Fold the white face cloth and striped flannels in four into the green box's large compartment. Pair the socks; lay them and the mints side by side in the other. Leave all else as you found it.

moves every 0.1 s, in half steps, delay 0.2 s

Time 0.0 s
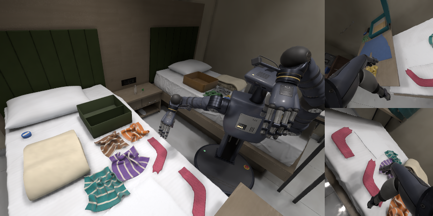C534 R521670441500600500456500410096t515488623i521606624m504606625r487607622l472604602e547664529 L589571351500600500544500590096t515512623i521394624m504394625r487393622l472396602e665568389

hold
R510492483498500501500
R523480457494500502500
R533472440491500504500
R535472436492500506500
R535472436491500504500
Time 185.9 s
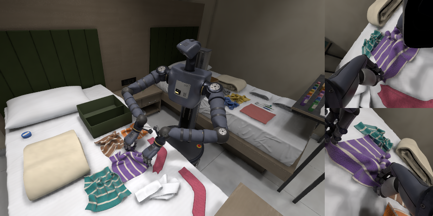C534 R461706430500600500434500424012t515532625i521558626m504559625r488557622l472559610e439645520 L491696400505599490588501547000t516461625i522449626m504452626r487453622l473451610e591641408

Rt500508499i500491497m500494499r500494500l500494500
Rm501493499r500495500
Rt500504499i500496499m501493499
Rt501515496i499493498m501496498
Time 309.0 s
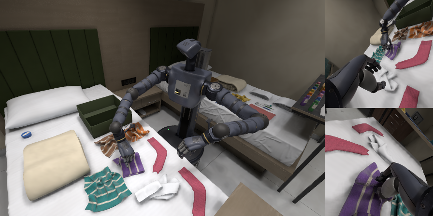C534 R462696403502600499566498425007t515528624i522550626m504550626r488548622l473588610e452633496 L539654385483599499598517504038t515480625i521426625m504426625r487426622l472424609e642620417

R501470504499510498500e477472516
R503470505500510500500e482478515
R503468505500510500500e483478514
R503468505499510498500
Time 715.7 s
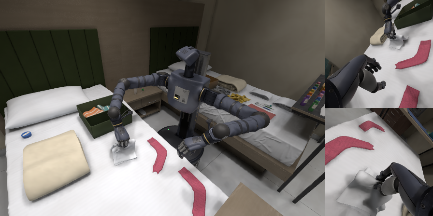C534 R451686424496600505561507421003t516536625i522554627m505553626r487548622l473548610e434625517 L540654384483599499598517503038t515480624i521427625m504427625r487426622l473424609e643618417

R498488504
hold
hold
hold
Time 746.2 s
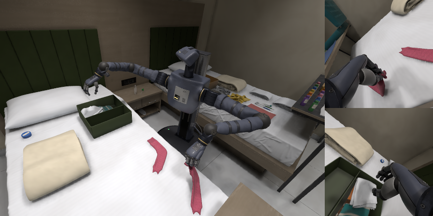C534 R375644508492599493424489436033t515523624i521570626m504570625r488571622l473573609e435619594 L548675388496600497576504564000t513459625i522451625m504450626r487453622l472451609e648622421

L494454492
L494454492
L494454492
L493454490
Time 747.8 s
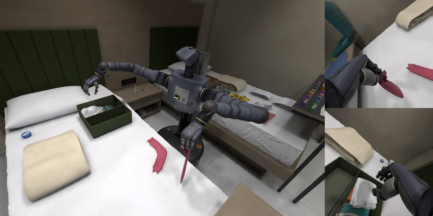C534 R375644508492599493424489436033t515523624i521570626m504570625r488571622l473573609e435619594 L537639386497600497576504564000t513459625i522451625m504450626r487453622l472451609e635607415

L476492515
L474498518
L474498518
L474498518
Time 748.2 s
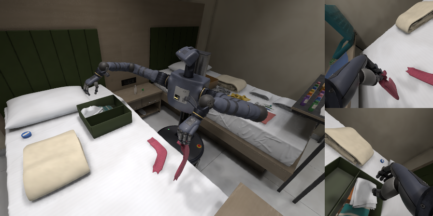C534 R375644508492599493424489436033t515523624i521570626m504570625r488571622l473573609e435619594 L531633388497600497576504564000t513459625i522451625m504450626r487453622l472451609e630604413

L475498517
L475498517
L475498517
L475498520e479484498
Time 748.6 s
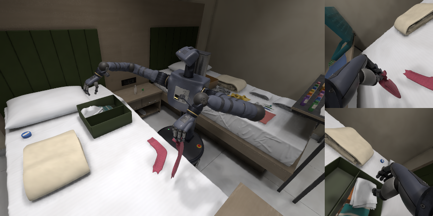C534 R375644508492599493424489436033t515523624i521570626m504570625r488571622l473573609e435619594 L526632392497600497576504564000t513459625i522451625m504450626r487453622l472451609e625602412

L475498520e477482499
L474498518
L477498516
L485498510
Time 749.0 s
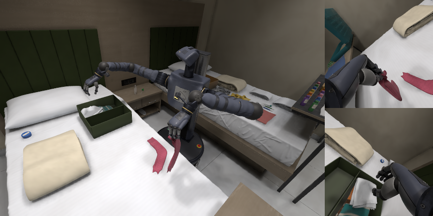C534 R375644508492599493424489436033t515523624i521570626m504570625r488571622l473573609e435619594 L521632395497600497576504564000t513459625i522451625m504450626r487453622l472451609e621599411

hold
hold
hold
hold
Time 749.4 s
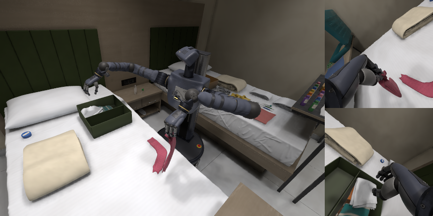C534 R375644508492599493424489436033t515523624i521570626m504570625r488571622l473573609e435619594 L517632398497600497576504564000t513459625i522451625m504450626r487453622l472451609e617598411

hold
hold
hold
hold
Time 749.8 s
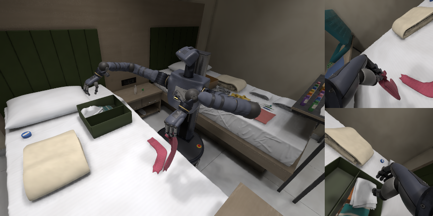C534 R375644508492599493424489436033t515523624i521570626m504570625r488571622l473573609e435619594 L517632398497600497576504564000t513459624i522451625m504450626r487453622l472451609e617598411

hold
hold
hold
hold
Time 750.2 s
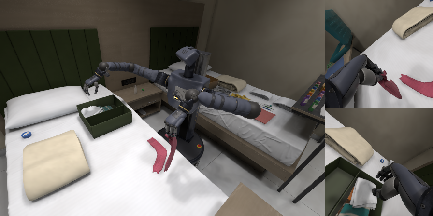C534 R375644508492599493424489436033t515523624i521570626m504570625r488571622l473573609e435619594 L517632398497600497576504564000t513459624i522451625m504450626r487453622l472451609e617598411

hold
hold
hold
hold
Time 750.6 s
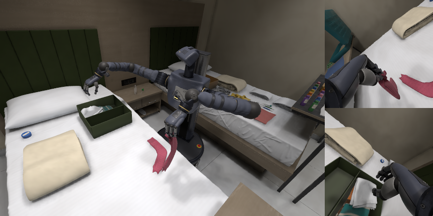C534 R375644508492599493424489436033t515523624i521570626m504570625r488571622l473573609e435619594 L517632398497600497576504564000t513459624i522451625m504450626r487453622l472451609e617598411

hold
hold
hold
hold
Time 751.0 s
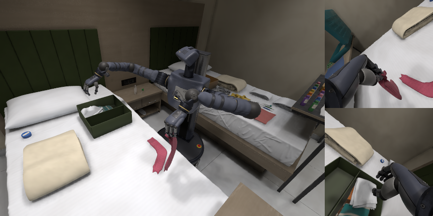C534 R375644508492599493424489436033t515523624i521570626m504570625r488571622l473573609e435619594 L517632398497600497576504564000t513459624i522451625m504450626r487453622l472451609e617598411

hold
hold
hold
hold
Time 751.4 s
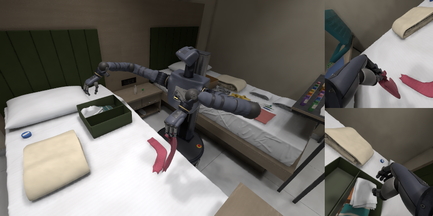C534 R375644508492599493424489436033t515523624i521570626m504570625r488571622l473573609e435619594 L517632398497600497576504564000t513459624i522451625m504450626r487453622l472451609e617598411

hold
hold
hold
hold
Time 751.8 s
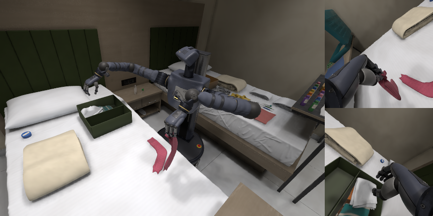C534 R375644508492599493424489436033t515523624i521570626m504570625r488571622l473573609e435619594 L517632398497600497576504564000t513459624i522451625m504450626r487453622l472451609e617598411

hold
hold
hold
hold
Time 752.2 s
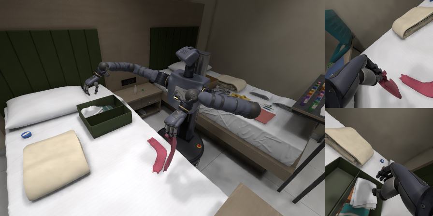C534 R375644508492599493424489436033t515523624i521570626m504570625r488571622l473573609e435619594 L517632398497600497576504564000t513459624i522451625m504450626r487453622l472451609e617598411

hold
hold
hold
hold
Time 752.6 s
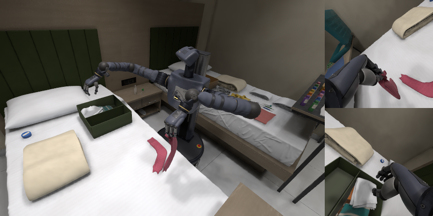C534 R375644508492599493424489436033t515523624i521570626m504570625r488571622l473573609e435619594 L517632398497600497576504564000t513459624i522451625m504450626r487453622l472451609e617598411

hold
hold
hold
hold
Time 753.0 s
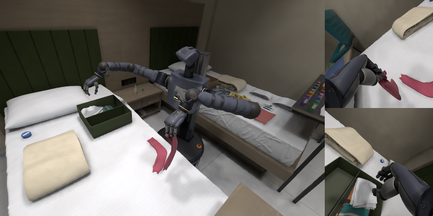C534 R375644508492599493424489436033t515523624i521570626m504570625r488571622l473573609e435619594 L517632398497600497576504564000t513459624i522451625m504450626r487453622l472451609e617598411

hold
hold
hold
hold
